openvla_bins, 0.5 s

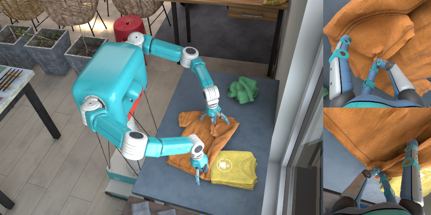R 198 309 1497, 25 68 69, 92 7 -40, 0, tips 0 -1 124, 83 0 119, 0 11 127, -75 0 122. L 293 76 1691, 19 70 69, -34 71 -62, 0, tips 0 4 124, 75 0 122, 0 -3 127, -76 0 122. Base. Camera 1369, -12 -66 -74

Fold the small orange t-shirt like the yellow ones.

123 127 131 128 128 128 60 128 84 151 136 128 122 128 175 166 111 128 117 128 128 128 128 128 128 67 128 170 151 143 128 119 128 69 167 113 128 119 128 128 128
